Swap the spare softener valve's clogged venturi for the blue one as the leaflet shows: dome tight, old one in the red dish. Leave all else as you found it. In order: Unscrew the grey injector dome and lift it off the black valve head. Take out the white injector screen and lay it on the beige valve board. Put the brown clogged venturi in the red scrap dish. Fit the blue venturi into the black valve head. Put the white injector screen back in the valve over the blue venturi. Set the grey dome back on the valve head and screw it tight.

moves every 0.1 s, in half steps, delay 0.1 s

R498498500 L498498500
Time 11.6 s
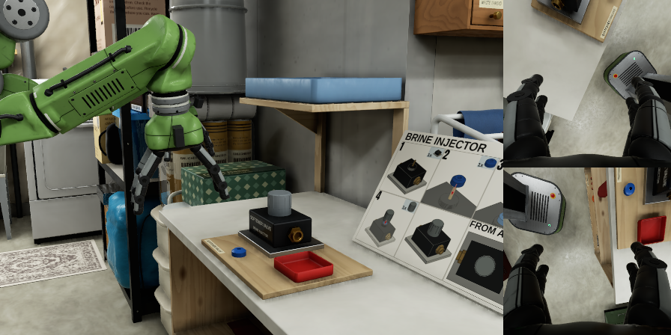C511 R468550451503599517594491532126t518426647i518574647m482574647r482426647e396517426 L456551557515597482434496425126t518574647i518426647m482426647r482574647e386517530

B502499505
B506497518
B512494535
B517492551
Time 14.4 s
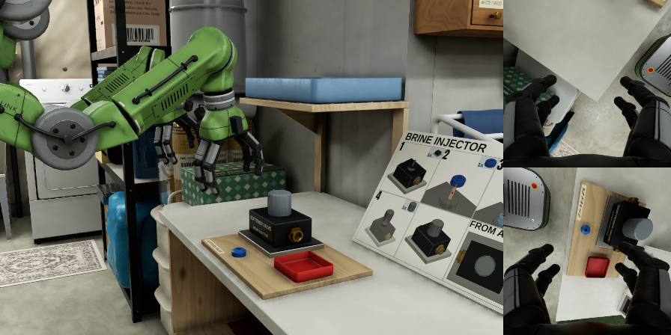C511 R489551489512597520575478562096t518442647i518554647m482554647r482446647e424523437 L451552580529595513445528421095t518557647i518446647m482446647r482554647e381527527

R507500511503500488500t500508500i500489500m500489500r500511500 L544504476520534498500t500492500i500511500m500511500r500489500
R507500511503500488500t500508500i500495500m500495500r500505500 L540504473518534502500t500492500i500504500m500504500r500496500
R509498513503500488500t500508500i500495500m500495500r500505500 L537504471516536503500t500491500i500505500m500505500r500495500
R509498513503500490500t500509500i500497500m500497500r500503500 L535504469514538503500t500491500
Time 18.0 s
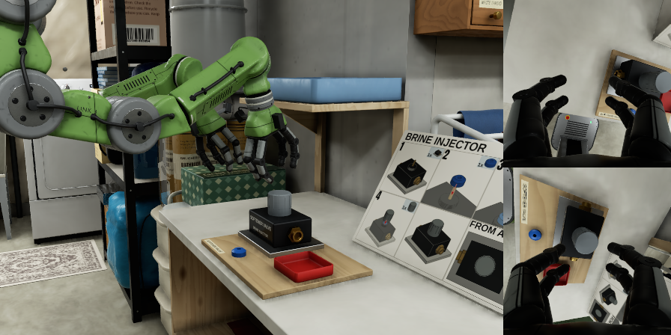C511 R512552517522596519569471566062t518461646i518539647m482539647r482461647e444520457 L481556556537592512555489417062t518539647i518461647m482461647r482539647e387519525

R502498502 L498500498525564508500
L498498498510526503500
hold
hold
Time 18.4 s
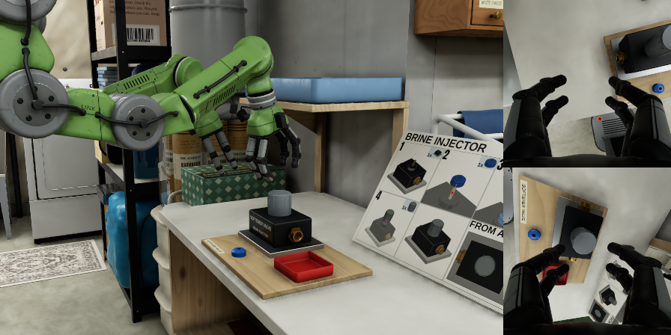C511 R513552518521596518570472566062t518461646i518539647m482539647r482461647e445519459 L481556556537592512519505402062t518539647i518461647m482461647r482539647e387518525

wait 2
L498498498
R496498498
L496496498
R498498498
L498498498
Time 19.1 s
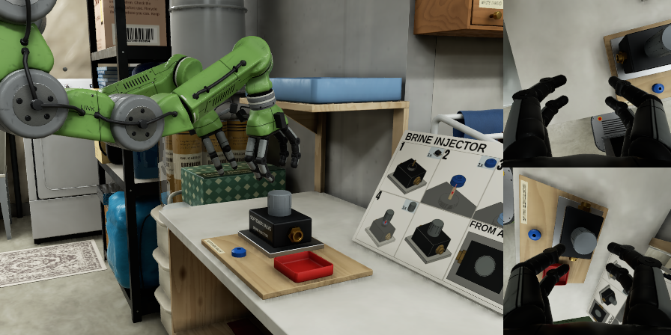C511 R513552518521596519569472566062t518461646i518539647m482539647r482461647e445519458 L481556556537592512520505402062t518539647i518461647m482461647r482539647e386518524

hold
R500506502496506506500i500499500m500499500r500501500 Lt500494500i500506500m500506500r500494500
R503518506491516513500t500506500i500491499m500491499r500509499 Lt500489500i500511500m500511500r500489500
R507526511486522519500t500502500i500498500m500498500r500502500 Lt500493499i500510499m500510499r500490499
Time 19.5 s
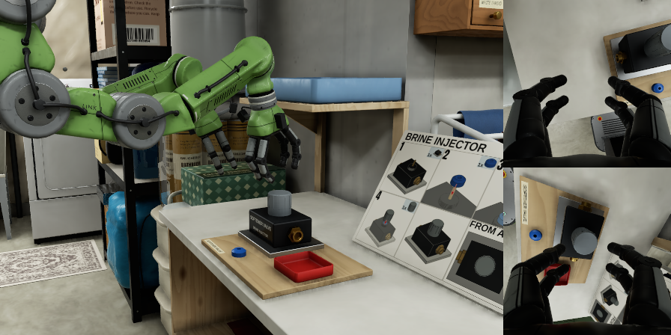C511 R513553518519597516572475565061t518461646i518538647m482538647r482462647e446519459 L481556556537592512520505402057t518537647i518463647m482463647r482537647e387518524

R507528511484526523500t500504500i500494500m500494500r500506500 Lt500499500i500501500m500501500r500499500
R507530511486526523500t500501500i500501500m500501500r500499500 Lt500497500i500503500m500503500r500497500
R505532510486526521500i500501500m500501500r500499500 Lt500491499i500511498m500511498r500489498
R503542506489520515500 Lt500498500i500502500m500502500r500498500
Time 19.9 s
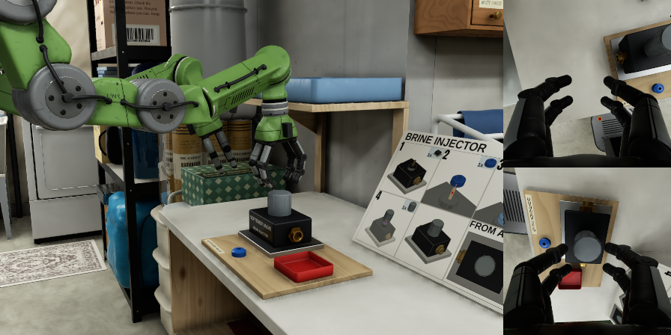C511 R514560520505600503585494552052t518465646i518533646m482533646r482467646e454513466 L481556556537592512520505402044t518530647i518470646m482470647r482530647e386518524

R500560502 Lt500495499i500507499m500507499r500493499
R498560498 Lt500502500i500496501m500496501r500504501
R498532496
R498506498 Lt500502501
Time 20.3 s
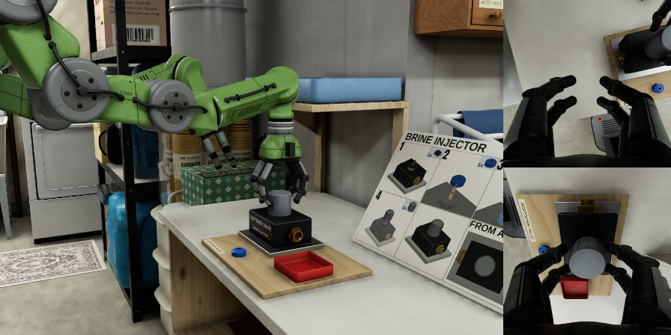C511 R515570521499600499589501546054t518465646i518535646m482535646r482465646e457513470 L481556556537592512520505402034t518526646i518476646m482476646r482524646e386518524

hold
hold
Rt500505500i500495500m500495500r500505500
Rt500511500i500489500m500489500r500511500
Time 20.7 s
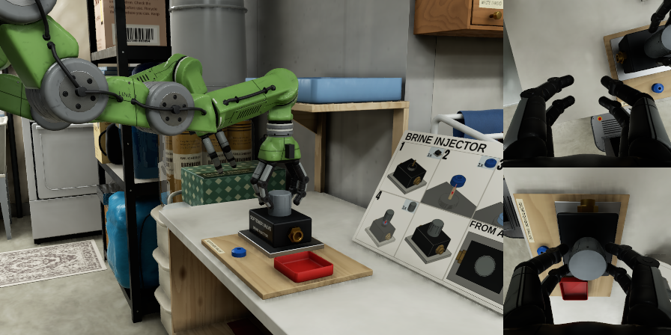C511 R515571521500600499589500546054t518465646i518535646m482535646r482465646e457514470 L481556556537592512520505402039t518528647i518472646m482472646r482528646e386518524

Rt500512500i500488500m500488500r500512500
Rt500503499i500495499m500495499r500505499
Rt500510497i500484496m500485496r500514496
Rt500520492i500471488m500472489r500527489
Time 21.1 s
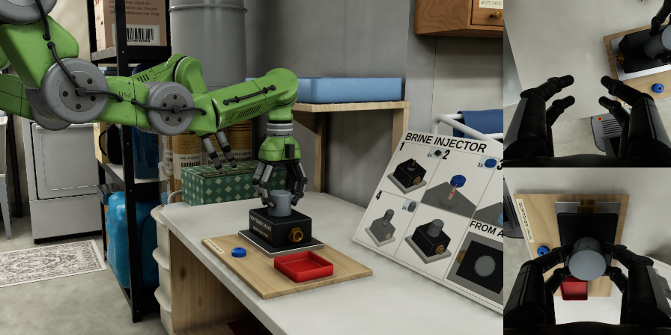C511 R515571521500600499589500547040t518472647i518528647m482527647r482473646e457514470 L481556556537592512520505402039t518528647i518472646m482472646r482528646e386518524

R500498498500476500500t500518494i500473490m500474491r500525491
R498496498500434500500m500476491
R498496498500402500500t499518494i500473490m500475491r500526491
R498496498500390500500t499521492i500470487m500472488r500530488
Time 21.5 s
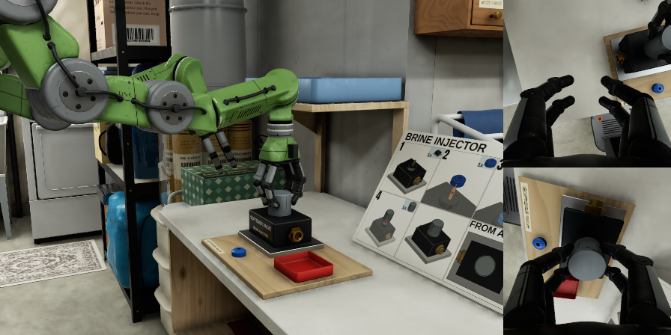C511 R515571521500600499571500570036t519474646i518526646m482525646r482474646e457513470 L481556556537592512520505402039t518528647i518472646m482472646r482528646e386518524

R498496498500390500500t499523491i500466485m500468486r500533486e500480500 Le502502500
R498496498502390500500t499521492i500470487m500471488r500529488
R498496498502388500500t499523491i500466485m500468486r500532486
R498496498500388498500t499524490i500465484m500466485r500534485
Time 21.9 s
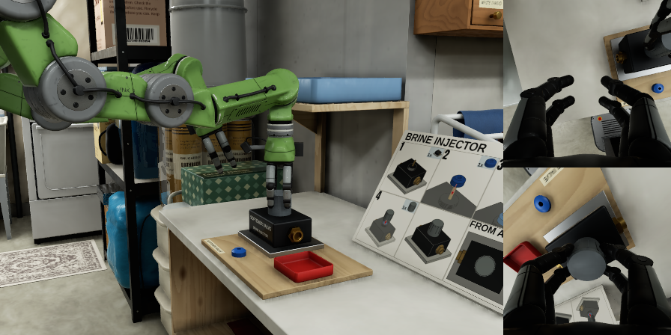C511 R515571521500600500501500600035t519475646i518526646m482525646r482475646e457510469 L481556556537592512520505402039t518528647i518472646m482472646r482528646e386518524

R498496498500390498500
R498496498500390500500
R498496498500390500500
R498496496500390498500
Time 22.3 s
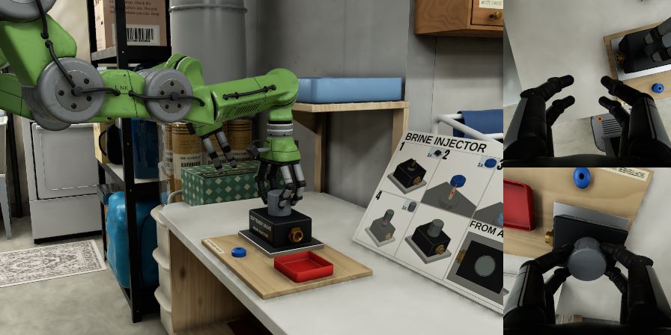C511 R515571521500600500430500571035t519475645i518526646m482525646r482475645e457508469 L481556556537592512520505402039t518528647i518472646m482472646r482528646e386518524

R498496496500390498500
R498496496500388500500
R498496496500388500500e504498502
R498496496500390500500
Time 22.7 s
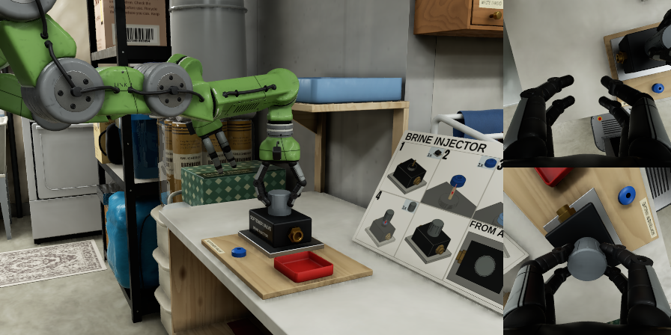C511 R515571521500600501400500500035t519475645i518526646m482525646r482475646e456506469 L481556556537592512520505402039t518528647i518472646m482472646r482528646e386518524

R498496496500390498500e504502500
R498496496500390498500e502502500 Le500492500
R498496496500390500500
R500496498500390500500e506492503
